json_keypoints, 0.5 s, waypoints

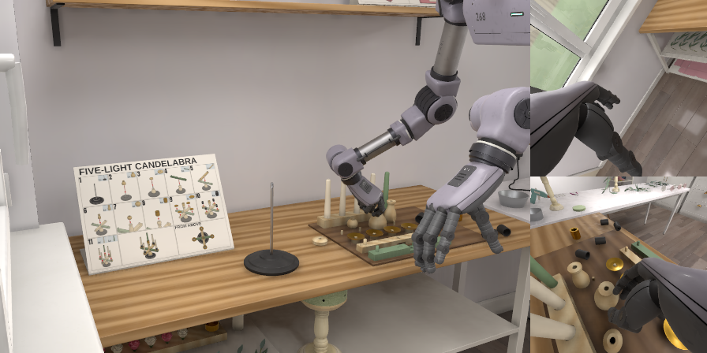R 122 -532 81, -16 -50 -85, -76 61 -21, 24, tips 16 30 122, 22 69 124, 5 69 124, -12 42 57, -28 39 52. L 318 326 304, -15 17 -97, -99 4 16, 96, tips 15 12 123, 26 -105 124, 5 -106 125, -16 -106 122, -40 -102 103. Base. Camera 735 995 618, -17 -95 -26, -98 17 0
{"right": {"points": [141.5, -472.1, 183.1, 138.5, -545.1, 85.4, 105.4, -518.4, 76.2], "thumb": [15.9, 30.4, 122.5], "index": [22.5, 69.1, 124.4], "middle": [5.0, 68.9, 123.8], "ring": [-11.7, 42.0, 57.1], "little": [-27.5, 39.2, 52.4]}, "left": {"points": [335.4, 305.9, 420.6, 260.4, 328.2, 312.7, 374.8, 323.6, 294.5], "thumb": [15.0, 12.0, 123.1], "index": [25.9, -105.4, 124.4], "middle": [5.0, -106.2, 125.3], "ring": [-16.1, -106.3, 121.7], "little": [-39.7, -102.0, 103.2]}, "base": [0.0, 0.0, 0.000]}

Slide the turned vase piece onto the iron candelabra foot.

{"right": {"points": [164.6, -461.0, 184.0, 164.0, -546.7, 94.7, 125.6, -504.1, 74.7], "thumb": [15.4, 19.1, 124.3], "index": [23.3, 75.2, 125.8], "middle": [5.0, 75.2, 124.9], "ring": [-11.5, 39.7, 66.0], "little": [-27.2, 37.1, 59.7]}, "left": {"points": [335.3, 305.9, 420.5, 260.2, 328.2, 312.6, 374.7, 323.5, 294.4]}, "base": [0.2, 0.1, 0.000]}
